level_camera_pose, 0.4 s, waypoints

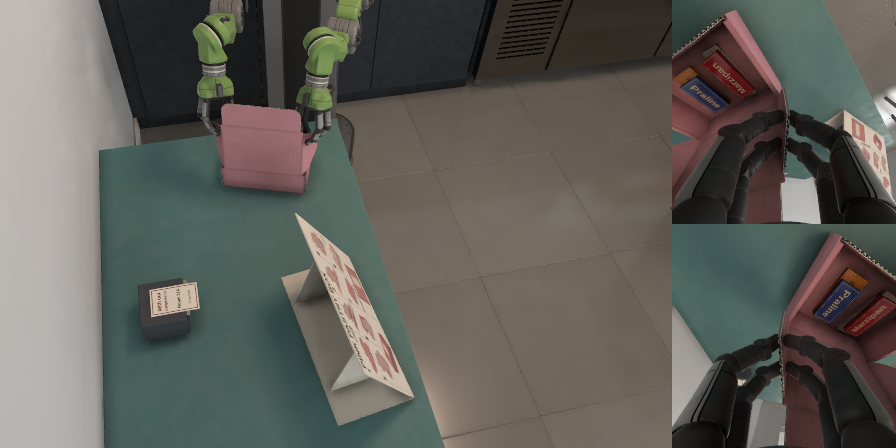R -271 1242 1244, 2 90 -43, 92 16 36, 0, tips 18 -8 146, 18 6 145, -18 7 147, -18 -7 146. L -20 1243 1220, -10 91 -41, 83 -15 -54, 0, tips 18 8 146, 18 -6 146, -18 -8 147, -18 6 146. Base. Camera 1428, 3 80 60, 100 -4 0
R432811561502590457592516536000t500500500i500500500m500500500r500500500 L495811555490591459583485446000t500500500i500500500m500500500r500500500 B500500500

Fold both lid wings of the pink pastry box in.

R438815567504578438599490493000t500512494i500484492m500479489r500520490 L491815562484578440599511487000t500487494i500517492m500521489r500481490
